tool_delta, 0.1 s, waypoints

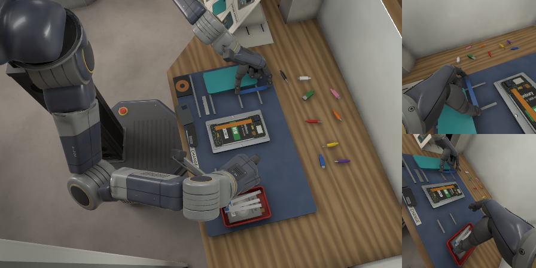R 51 802 205, 0 100 0, 73 0 68, 96, tips 15 -12 123, 24 105 124, 6 106 125, -10 41 65, -21 39 60. L 127 890 506, 10 88 -46, -98 0 -22, 58, tips 15 3 124, 15 -95 125, 6 -45 63, -10 -42 57, -22 -41 51. Base. Camera 920, -3 93 37, 100 4 0

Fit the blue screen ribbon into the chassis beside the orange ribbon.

R500500500t500500500i500499500m500500500r500500500l500500500 L516512486499500501485t500484501i500516501m500500500r500498499l501501501 B500500500
